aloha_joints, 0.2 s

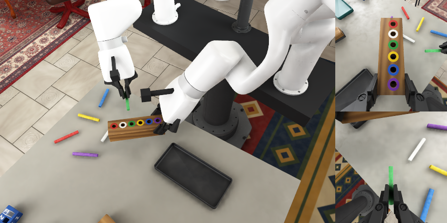R joints 31 16 -2 124 52 20 -69, 553 -48 56, 25 44 -86, 79 -61 -8, 9. L joints -50 15 65 137 -8 3 -19, 582 152 104, 49 -33 -81, -61 -79 -4, 49. Camera 849 477 747, -39 -42 -82, -68 73 -6
[-0.865, 0.269, 1.143, 2.393, -0.145, 0.047, -0.335, 0.55, 0.540, 0.280, -0.038, 2.169, 0.913, 0.354, -1.205, 0.10]

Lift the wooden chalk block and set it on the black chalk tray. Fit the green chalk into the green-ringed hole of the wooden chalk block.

[-1.157, 0.412, 1.399, 2.385, -0.202, 0.130, -0.542, 0.44, 0.556, 0.224, -0.099, 2.139, 0.803, 0.490, -0.951, 0.00]
